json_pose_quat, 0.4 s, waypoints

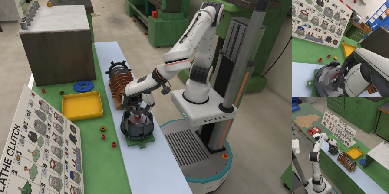R 534 285 938, -1 0 -100, 85 -52 -1, 0, tips 26 57 150, 28 75 152, 9 61 101, -14 57 90, -30 56 81. Base. Camera 718 904 1498, -27 -76 -59, -95 31 4
{"arm": {"position": [0.534, 0.285, 0.938], "rotation": [0.005, -0.873, -0.488, 0.004], "gripper": 0.000, "thumb": [0.026, 0.057, 0.150], "index": [0.028, 0.075, 0.152], "middle": [0.009, 0.061, 0.101], "ring": [-0.014, 0.057, 0.090], "little": [-0.030, 0.056, 0.081]}, "base": [0.000, 0.000, 0.000]}

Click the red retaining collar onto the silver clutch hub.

{"arm": {"position": [0.533, 0.284, 0.923], "gripper": 0.005, "thumb": [0.025, 0.048, 0.155], "index": [0.024, 0.088, 0.158], "middle": [0.009, 0.062, 0.105], "ring": [-0.014, 0.057, 0.093], "little": [-0.030, 0.056, 0.085]}}
